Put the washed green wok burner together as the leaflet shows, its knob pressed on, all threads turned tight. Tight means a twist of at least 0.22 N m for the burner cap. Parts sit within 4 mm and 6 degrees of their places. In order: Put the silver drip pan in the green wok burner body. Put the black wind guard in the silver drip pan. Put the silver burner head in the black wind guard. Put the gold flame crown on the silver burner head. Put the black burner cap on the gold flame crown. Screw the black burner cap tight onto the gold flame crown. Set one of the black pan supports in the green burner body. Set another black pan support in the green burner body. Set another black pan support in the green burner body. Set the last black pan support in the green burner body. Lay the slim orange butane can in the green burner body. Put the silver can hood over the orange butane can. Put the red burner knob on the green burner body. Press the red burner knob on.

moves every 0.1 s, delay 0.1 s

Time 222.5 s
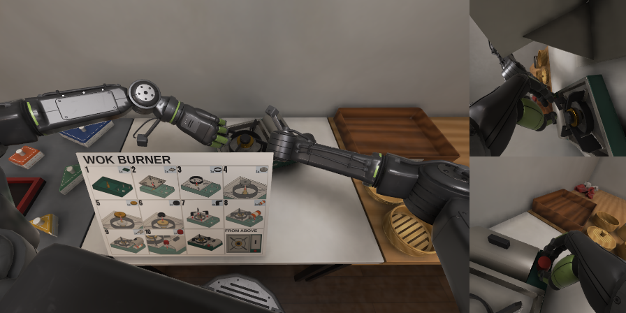C553 R551635360497592539595490530021t516528624i525565626m505562625r490543556l478542551e588577289 L490609353551570550429501570017t515469624i523437625m506438625r490459566l479461560e392559304 E515553

Rt500495500i499505500m500506500
Rt499492500i499507499m500511500r500498504l500498504
Rm501511500r500499503l500499503
Rt499492501i499502500m501507501r500498507l501498506
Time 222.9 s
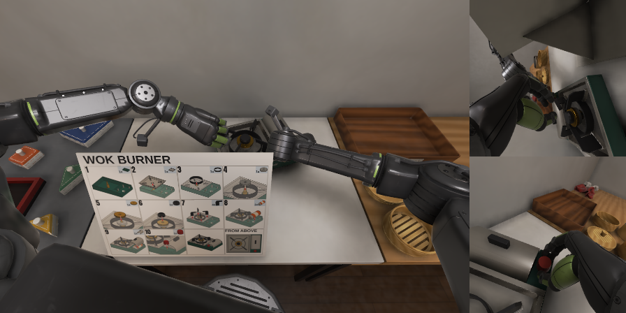C553 R551635360497592539595491530032t516524624i524572625m505570625r490542558l478541553e588577289 L490609353551570550429502570017t515469624i523437625m506438625r490459566l479461560e392559304 E515553

R500499498t499493501m501501500r500499504l500500503
R500492498m500498500r500500504l500500503
R500485499499500500500t498495501m500498500r500500502l500500502
R500485501495500500500t499501500r500500502
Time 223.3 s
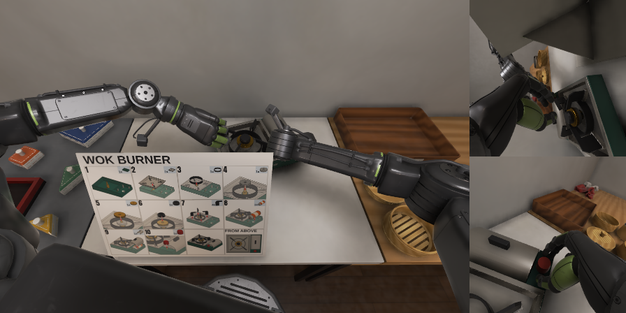C553 R551633360497592539595491530040t515517625i524573626m506573625r490541563l478540557e588576289 L490609353551570550429502570017t515469624i523437625m506438625r490459566l479461560e392559304 E515553

R499489502491500499500t500504500r500500502
R499493503488500498500r500500502l501500501
R500496503487500498500r500499501
R500497502491500500500r500499501l501499501
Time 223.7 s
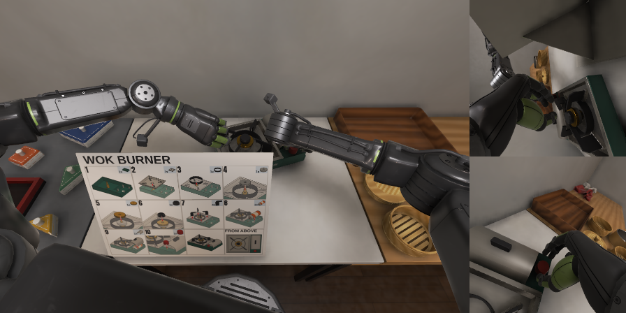C553 R550630361498597525595494531037t515520625i523573626m506573625r490541566l479540559e586573291 L490609353551570550429501570017t515469624i523437625m506438625r490459566l479461560e392559304 E515553

hold
R501499499500500500500
Rt500506500i500494500m500495500e498497502
hold
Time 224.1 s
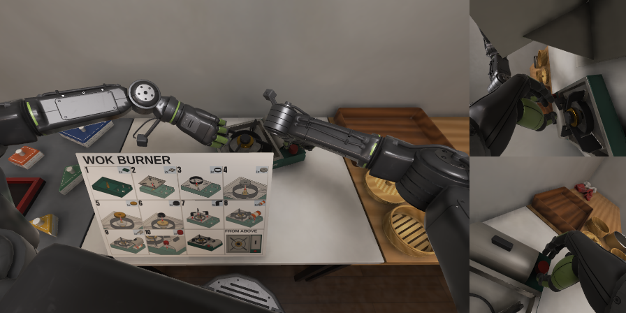C553 R550630361498598520595495532037t515521625i523572626m506573625r490540566l479539559e583572293 L490609353551570550429501570017t515469624i523437625m506438625r490459566l479461560e392559304 E515553

Rt500506500i500494500m500495500
Rt500505500i500494500m500495500
Rt500505500i500494500m500495500
Rt500505500i500494500m500495500
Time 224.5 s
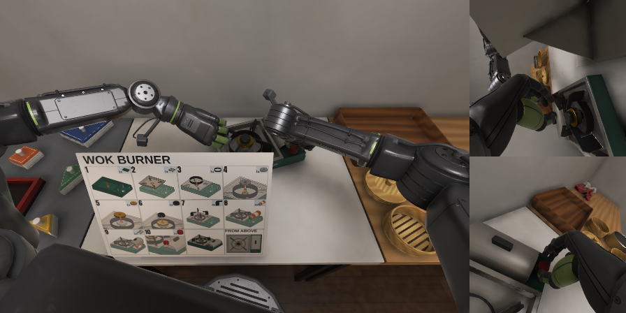C553 R550630361498598520595495532022t515528625i524564626m506566625r490540566l479539559e583571293 L490609353551570550429502570017t515469624i523437625m506438625r490459566l479461560e392559304 E515553

R501499498t500505500i500494500m500495500
Rt500505500i500494500m500495500
Rt500505500i500493500m500495500
Rt500505500i500493500m500495500
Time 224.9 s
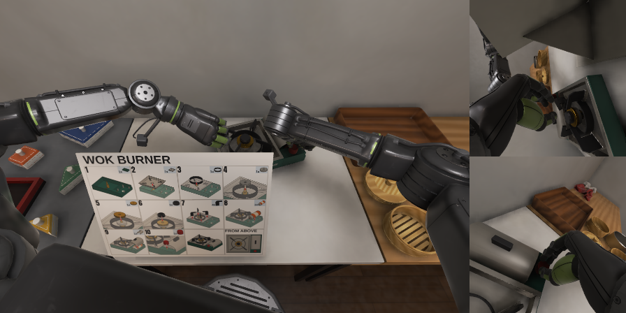C553 R550630361498598520595495532009t515534625i524557626m506559625r490540566l479539559e583571293 L490609353551570550429501570017t515469624i523437625m506438625r490459566l479461560e392559304 E515553

Rt500506500m500495500
Rt500506500m500495500
Ri500498499m500497500
Rt500508497i499495498m500496498r500500499l500500499
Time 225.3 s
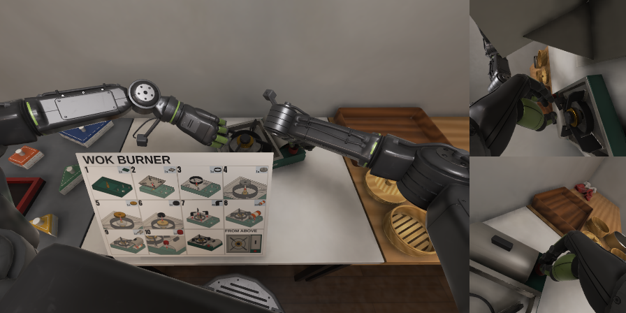C553 R550630361498598520595495532000t515541625i524551626m506553626r490540566l479539559e583571293 L490609353551570550429502570017t515469624i523437625m506438625r490459566l479461560e392559303 E515553

Rt501516493i498492496m500493496r500500497l500500498
Rt502519492i497491496m499492496l501500497
Rt501508497i498495498m500497498r500500497
Rt501501500i499498500m500499500r500500497l501501497
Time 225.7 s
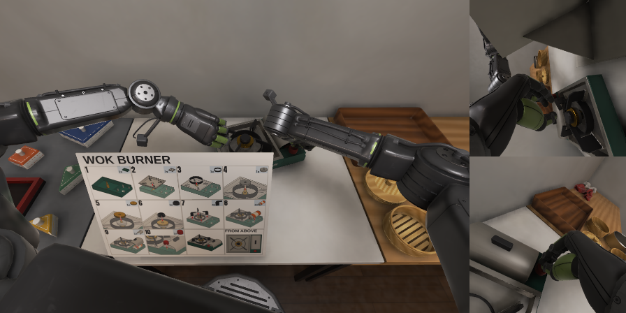C553 R550630361498598520595495532000t515544623i524550625m506551624r490540564l479539557e583571293 L490609353551570550429502570017t515469624i523437625m506438625r490459566l479461560e392559304 E515553

R500502499t500501499i500498499m500501500r500500497l500500498
R500505499i500498499l500501498
R501507499m500499500r500501499
R500509498l500501500
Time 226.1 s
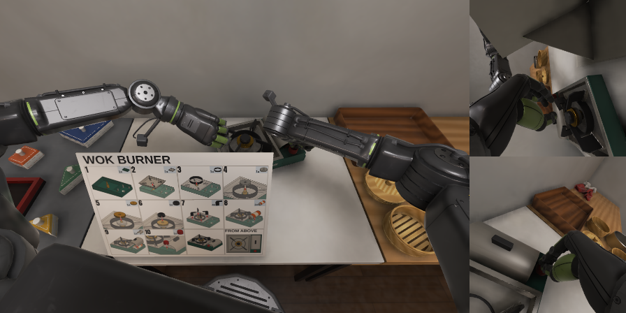C553 R550631361499598520595495531000t514541624i523548625m506551624r490540561l479540554e583571293 L490609353551570550429501570017t515469624i523437625m506438625r490459566l479461560e392559304 E515553

R500512498t502508497i500499499m500498500
R500514499t503519493i498493497m499494498
R500514499t504528487i496489494m499489495r499501498l500500499
Rl500501498
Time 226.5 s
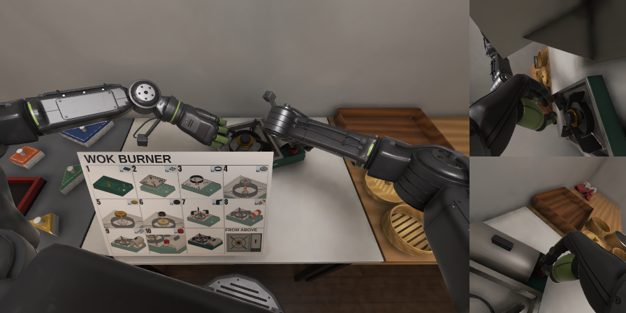C553 R551631363499598521595494531000t514543623i523547624m506550623r490541560l479540555e583572294 L490609354551570550429501570017t515469624i523437625m506438625r490459566l479461560e392560305 E515553

Rr500501497
Ri500488494m499491496l500501498
Ri501488494r500501498
R501515497i499489495
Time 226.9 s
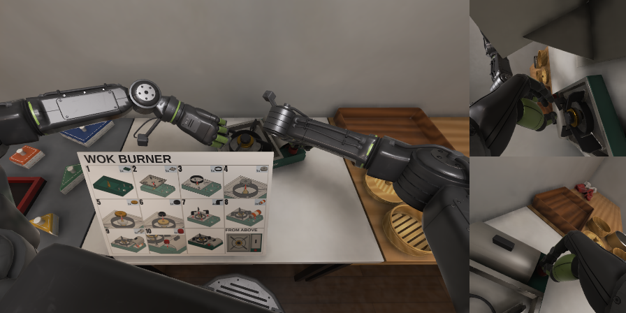C553 R550631363499598521595495531000t513544623i523545624m506550623r490542557l478542552e583572294 L490609354551570550429501570017t515469624i523437625m506438625r490459566l479461560e392560305 E515553

R501516496i497493496l500500499
R501518495i500491495r500501499
R502519495
R501500500500500500500
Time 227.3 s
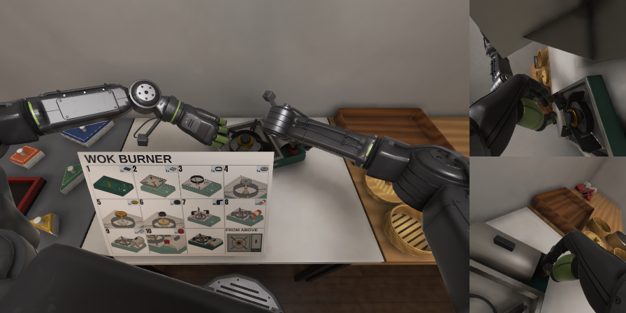C553 R550631363499598521595494531000t512544623i519547624m506550623r490543556l478542551e583572294 L490609354551570550429501570017t515469624i523437625m506438625r490459566l479461560e393560305 E515553

hold
hold
hold
hold
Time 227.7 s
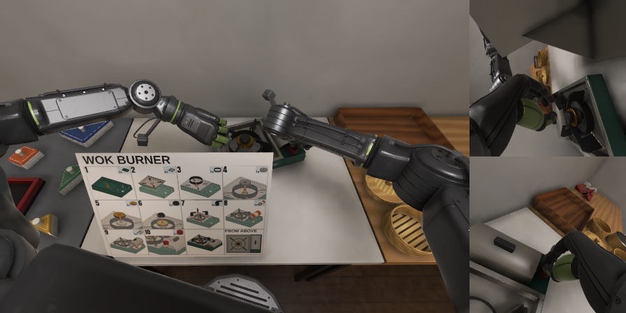C553 R550631363499598521595495531000t511543623i519547624m506551623r490543556l478542551e582572293 L490609353551570550429502570017t515469624i523437625m506438625r490459566l479461560e392559304 E515553

R501490497m499489495
R502479497501499501500t506518492i502494497m499493496r499501498l500501498
R507468496505496503500t505508497i504498500m501497499
R513465491509492504500t504502499i504501501m502500500e536484487
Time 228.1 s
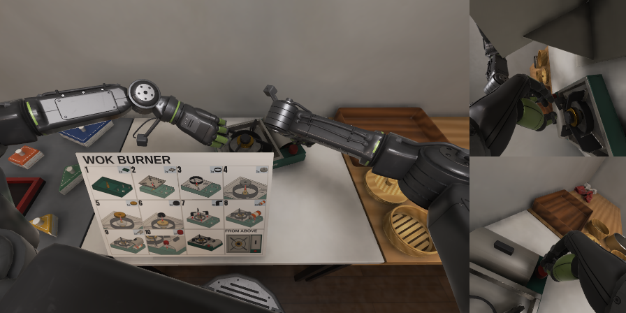C553 R550625362497597522594495533000t511545622i521547624m504551624r490544555l478542550e584571293 L490609353551570550429502570017t515469624i523437625m506438625r490459566l479461560e392559303 E515553

R520466487512489506500t502494500i503509502m501506501r500499501l500499501
R525471484512488507500t501479501i504524503m500520502r500498504l501498505
R529477482512488508500t501469501i503530501m500523501r501497508l501497507
R531482482512488508500i500525500m501523501
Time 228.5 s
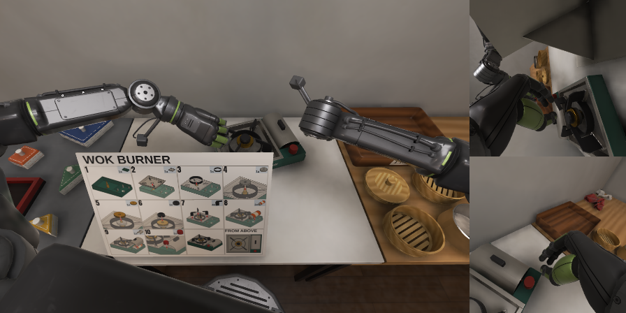C553 R559611358484591537588496547016t514533623i526563627m505564626r490542557l478541552e603565284 L490609353551570550429501570017t515469624i523437625m506438625r490459566l479461560e392559304 E515553

R532488482511488508500i498513498e543498451
R531493483511488509500i498505499m501506500r500500502l501500502e538497448
R527499484510489510500r500500502
R522504486509489510500i499500500l500500502
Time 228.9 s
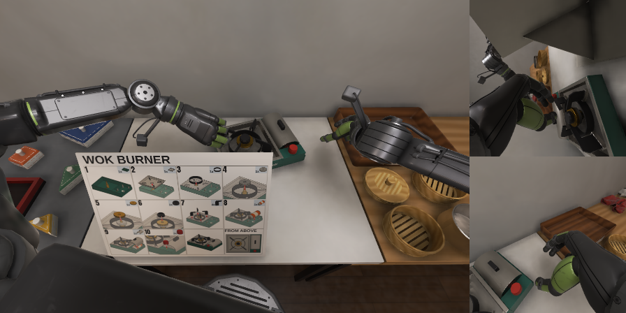C553 R570607352468582547580498560053t514513624i525581626m506581626r490541562l478539556e622564262 L489609353551570550429502570017t515469624i523437625m506438625r490459566l479461560e391559304 E515553

R515505491508490508500t501501501m500499499r500500502l500500502
R508505495506493506500r500500502
R503503498
R500501499501499501500
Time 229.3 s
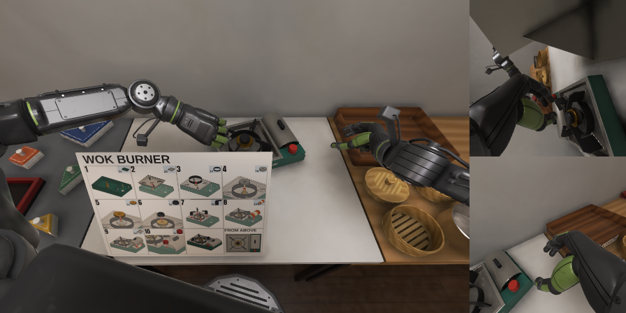C553 R576609348451571550571500570052t515513624i524581626m506580625r490541565l478539559e629565247 L489609354551570550429501570017t515469624i523437625m506438625r490459566l479461560e391559304 E515553

hold
hold
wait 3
R499499500
hold
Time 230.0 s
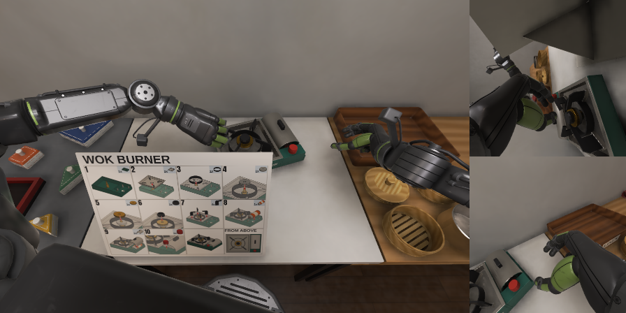C553 R576609348450571550571500571052t515513625i524581626m506580625r490541566l479539559e629566246 L489609353551570550429501570017t515469624i523437625m506438625r490459566l479461560e391559304 E515553

hold
hold
L500483499t500512500i501488500m500487500
L500467499t500515500i501485500m500484500
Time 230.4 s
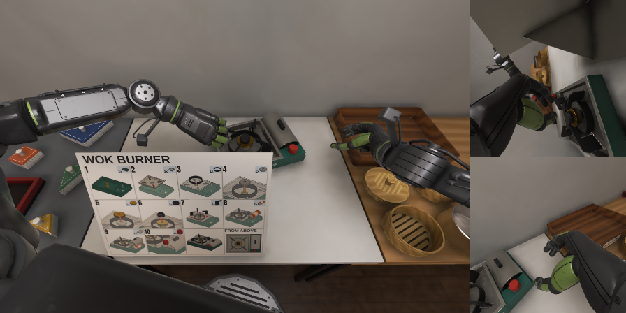C553 R576609348450571550571500571052t515513625i524581626m506580625r490541566l479539559e629566246 L489608353551570550429502570017t515469624i523437625m506438625r490459566l479461560e391559304 E515553

L500461499
L500461499
L500461500e499484501
L500464500e502487502
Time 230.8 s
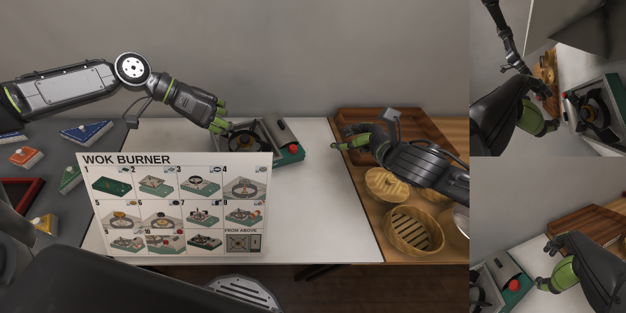C553 R576609348450571550571500571052t515513625i524581626m506580625r490541566l479539559e629566246 L489591353551570550429501570046t515483624i524422625m506422625r490459566l479461560e390555303 E515553

L500477499e500492501
Le501497501
hold
hold
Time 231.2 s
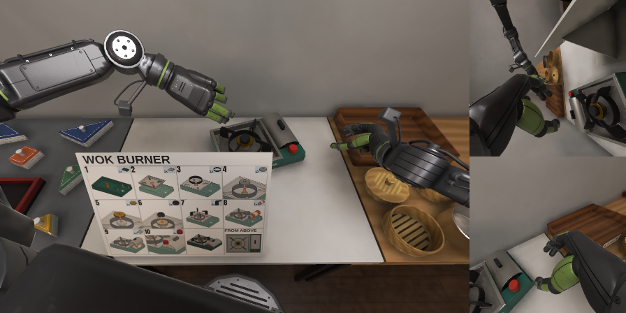C553 R576609348450571550571500571052t515513625i524581626m506580625r490541566l479539559e629566246 L489584353551570550429502570047t515484624i524422625m506422625r490459566l479461560e390551304 E515553

hold
L500499499
hold
hold
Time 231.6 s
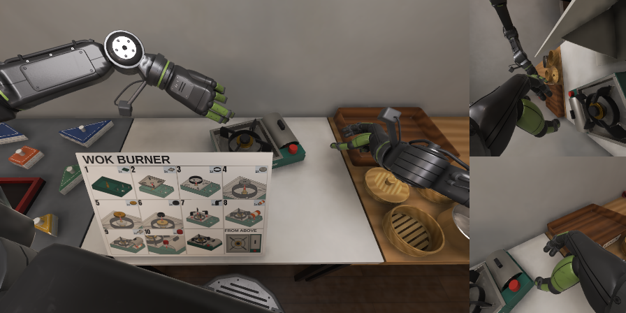C553 R576609348450571550571500571052t515513625i524581626m506580625r490541566l479539559e629566246 L489584353551570550429502570047t515484624i524422625m506422625r490459566l479461560e390551304 E515553

hold
hold
hold
hold
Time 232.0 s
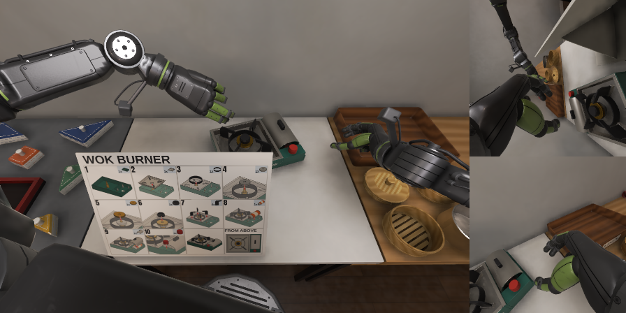C553 R576609348450571550571500571052t515513625i524581626m506580625r490541566l479539559e629566246 L489584353551570550429502570047t515484624i524422625m506422625r490459566l479461560e390551304 E515553

done
